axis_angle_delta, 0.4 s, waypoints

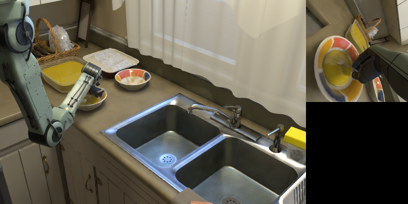R 540 312 965, 40 8 -91, 17 97 16, 6, tips 20 41 148, 31 66 150, 8 66 150, -13 48 77. Camera -249 -966 1803, 58 63 -52, 74 -68 1

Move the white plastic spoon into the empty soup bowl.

position: 0.0 0.0 4.0; rotation: -0.26 -0.19 -0.95 0.3; gripper: 0.0; thumb: 0.1 0.9 -0.3; index: -0.1 -0.5 -0.2; middle: 0.0 -0.3 -0.1; ring: 0.0 0.0 -0.5
